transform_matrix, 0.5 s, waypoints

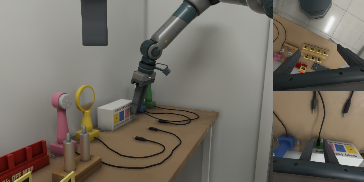R 389 -699 55, 21 -15 -97, 57 82 0, 31. L 522 -18 335, 0 0 -100, 0 100 0, 128. Base. Camera 511 308 325, -12 -98 -19, -99 12 0
right matrix: -0.794 0.569 0.212 0.389 0.550 0.822 -0.147 -0.699 -0.258 0.000 -0.966 0.055; gripper: 0.031
left matrix: -1.000 -0.001 -0.001 0.522 -0.001 1.000 0.001 -0.018 0.001 0.001 -1.000 0.335; gripper: 0.128
base: 0.000 0.000 0.000

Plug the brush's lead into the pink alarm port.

right matrix: -0.795 0.569 0.211 0.382 0.550 0.822 -0.145 -0.686 -0.256 0.001 -0.967 0.070
left matrix: -1.000 -0.001 0.000 0.522 -0.001 1.000 0.000 -0.018 0.000 0.000 -1.000 0.335
base: -0.001 0.000 0.000
